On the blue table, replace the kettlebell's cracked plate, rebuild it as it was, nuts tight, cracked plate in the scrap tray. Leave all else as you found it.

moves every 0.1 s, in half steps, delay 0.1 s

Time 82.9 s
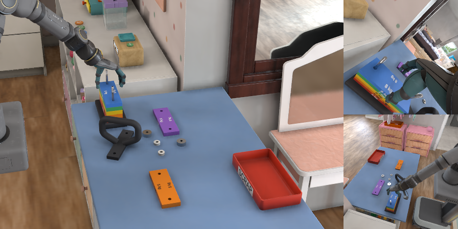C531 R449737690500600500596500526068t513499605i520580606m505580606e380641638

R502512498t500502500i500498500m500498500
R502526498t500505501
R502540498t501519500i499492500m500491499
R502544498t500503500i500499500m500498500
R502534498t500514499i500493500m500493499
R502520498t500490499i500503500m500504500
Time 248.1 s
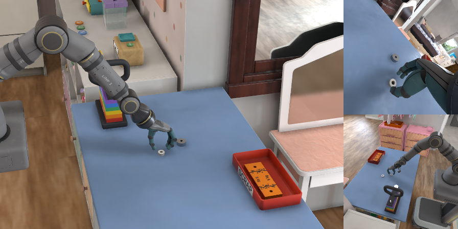C531 R496762631500600500596500526033t513517604i520562605m505562605e422655608

R500522500t500499500i501500500m501500500
Rt500503500i500498500m500498500
Rt500499500i500499500
R500500498t500503500m500499500
Rt500501500i500498500m500499500
Rt500504500i500496500m500496500
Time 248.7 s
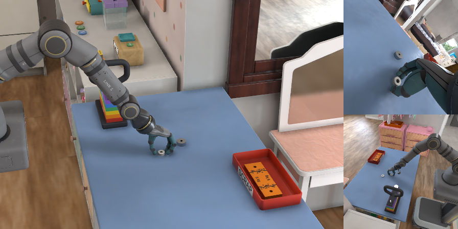C531 R496766631500600500596500526028t513520604i520560605m505560605e424658608

Ri500496500
Rt500504500i500495500m500496500
Rt500503500i500495500m500496500
Rt500503500i500495500m500496500
Rt500501500i500499500m500496500
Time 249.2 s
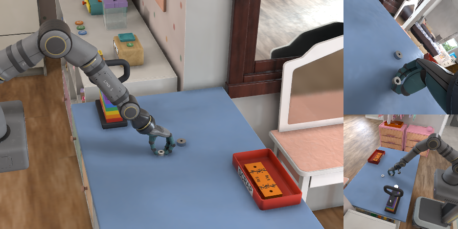C531 R496766631500600500596500526018t513524604i520554605m505555605e424658608

Rt500498500i500501500m500496500
Rt500501500i500498500m501500500
Rt500507499i499496499m500499499
Rt500507499m500500499
Rt500505499m500499499
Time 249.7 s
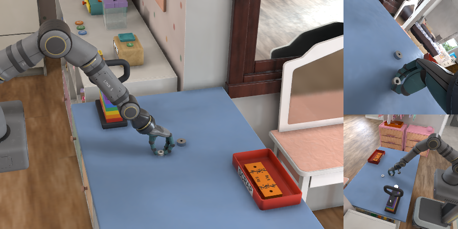C531 R496766631500600500596500526017t513524605i520553605m506553605e424658608

Rt501505499m500498499
Ri500496499m500497499
Rt501506498
hold
hold
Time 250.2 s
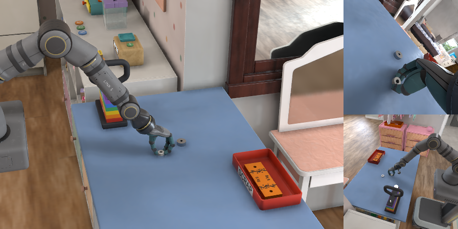C531 R496766631500600500596500526016t513524604i520552605m506553605e424658608

R500488500
R500472500t501507499
R498444502i499496499
R496418504
R488396519
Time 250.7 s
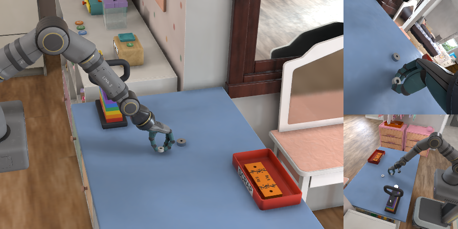C531 R496761631500600500596500526016t513524604i520552605m506553605e422656608

R477386534t501507498
R461390557i499495499
R448400574t501508498m499497499
R437414591
R434424598
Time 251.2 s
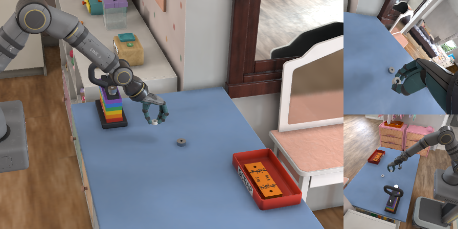C531 R490739641500600500596500527016t513525604i520552606m505553605e410642612

R432428602m500497499
R432432602
R430432602
R430432602
R430430602
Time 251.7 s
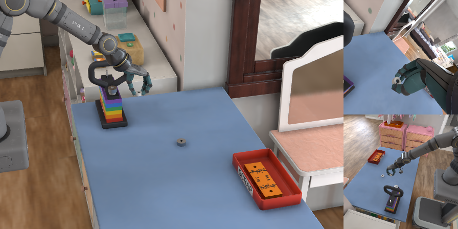C531 R476725661500600500596500526016t513525604i520552606m505553605e393635623

R430430602
R430430602
R430432602
R430432602500502500500
R432434602
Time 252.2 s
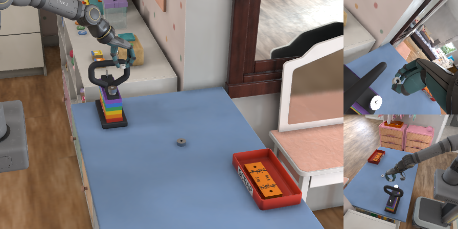C531 R461711682500600500596500526016t513525604i520552606m505553605e381633628

R432442600
R436460596
R444498581
R457540562
R475584538
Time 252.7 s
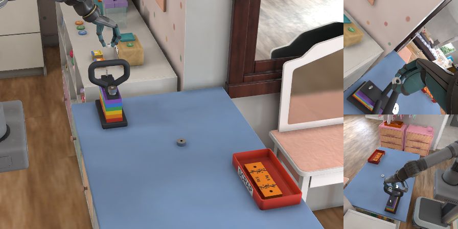C531 R448703702500600500597500526016t513525604i520552606m505553605e375635633

R489610517
R498612504
R500596498
R500562498
R500534498
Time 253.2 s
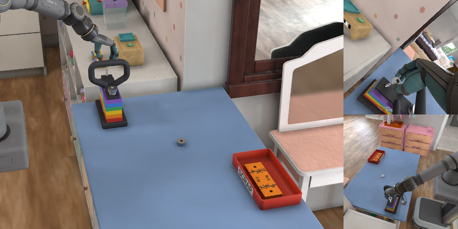C531 R446723705500600500597500526016t513525604i520552606m505553605e375642642

hold
hold
R502500498
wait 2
R502504500
R502508500
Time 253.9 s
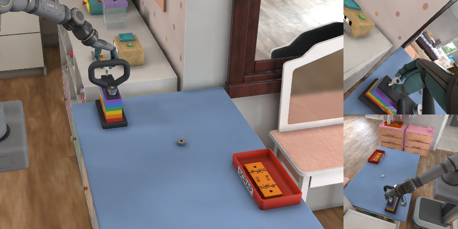C531 R446726705500600500597500526016t513525604i520552606m505553605e375644643

R502512500
R502512500502500500500
R500512498
R500512498
hold
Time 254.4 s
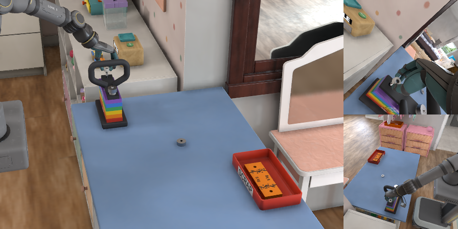C531 R446728706500600500597500526016t513525604i520552606m505553605e375644644

hold
hold
hold
R502510498
R502520498
R502528498
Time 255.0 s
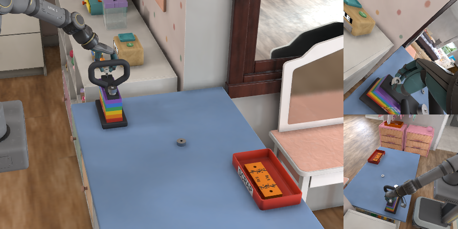C531 R446730705500600500597500526016t513525604i520552606m505553605e375645645

R502528498t501506499i499496499m500498500
R502520498t500502500i500499500m500499500
Rt500499500i500501500m500501500
Rt500499500i500501500
Rt500498500i500502500m500502500
